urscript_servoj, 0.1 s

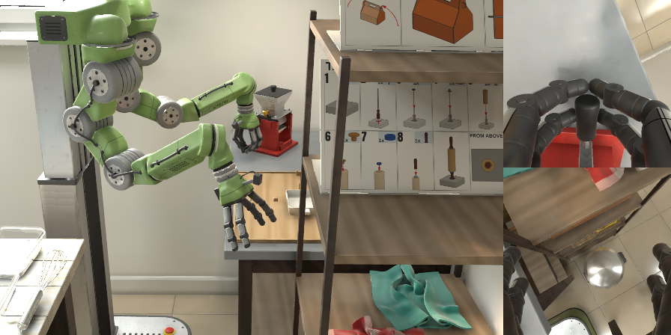R joints 29 -37 71 89 142 115 -130, 453 -403 137, 44 -24 -87, -45 -89 2, 126, tips 18 -74 147, 18 74 147, -18 74 147, -18 -74 147. L joints 29 -25 74 59 49 -131 -12, 432 388 43, 7 2 -100, -86 51 -5, 0, tips 18 9 144, 18 -6 143, -18 -16 146, -18 16 147. Torso joints 742. Base. Camera 439 -1691 869, 0 92 -40, 100 0 2
servoj([0.5067, -0.6377, 1.2431, 1.5541, 2.4801, 2.0048, -2.2774]) # right
rq_move(0) # right
set_thumb([0.018, -0.074, 0.147]) # right
set_index([0.018, 0.074, 0.147]) # right
set_middle([-0.018, 0.074, 0.147]) # right
set_ring([-0.018, -0.074, 0.147]) # right
servoj([0.5086, -0.4360, 1.2982, 1.0231, 0.8495, -2.2846, -0.2100]) # left
rq_move(255) # left
set_thumb([0.018, 0.009, 0.144]) # left
set_index([0.018, -0.006, 0.143]) # left
set_middle([-0.018, -0.016, 0.146]) # left
set_ring([-0.018, 0.016, 0.147]) # left
set_torso([0.742])
set_base([0.000, 0.000, 0.0000])

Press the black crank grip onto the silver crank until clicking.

servoj([0.5198, -0.4053, 1.2860, 1.0025, 0.8476, -2.2810, -0.2243]) # left
rq_move(254) # left
set_thumb([0.018, 0.006, 0.143]) # left
set_index([0.018, -0.003, 0.142]) # left
set_middle([-0.018, -0.002, 0.141]) # left
set_ring([-0.018, 0.002, 0.141]) # left
set_base([0.000, 0.000, -0.0003])
